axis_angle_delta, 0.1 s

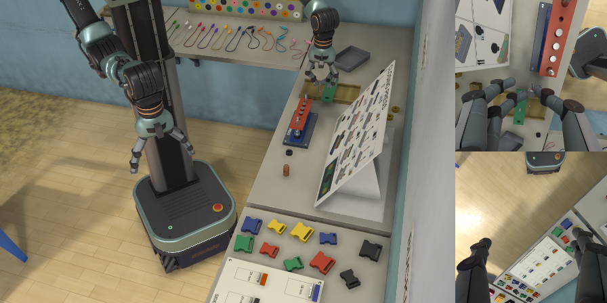R 619 -171 322, 0 0 -100, 0 100 0, 126, tips 0 -75 146, 12 74 147, -12 74 147. L 359 484 159, -1 -1 -100, -64 -77 1, 17, tips 0 12 145, 12 -33 147, -12 -12 147. Base. Camera 1465 -333 1102, -68 27 -68, 43 90 -8

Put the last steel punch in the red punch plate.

right position: 0.0 0.0 0.0; index: 0.0 0.0 0.0; middle: 0.0 0.0 0.0
left position: 2.4 -4.4 0.5; rotation: -0.03 0.04 1.00 1.5; gripper: 0.2; thumb: 0.0 -0.4 -0.2; index: 0.0 0.0 0.0; middle: 0.0 0.7 -0.3
base: 0.0 0.0 0.0
